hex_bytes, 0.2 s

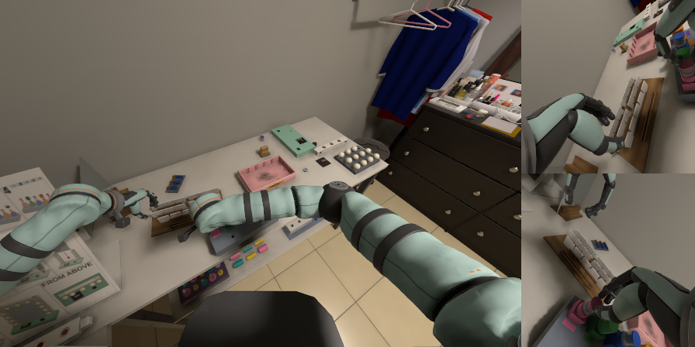R -171 529 284, 0 100 0, -46 0 89, 10, tips 13 27 105, 20 49 106, 6 50 106. L -356 489 290, 0 100 0, -17 0 -98, 30, tips 12 -18 105, 20 -61 106, 5 -60 105. Base. Head 0 45. Camera 672, 0 74 68, 100 0 0

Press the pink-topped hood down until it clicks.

800800800800800800FFB8018248008017D57FC8007D07FB800800800800800800A13800800800800800800800800800800800800800800
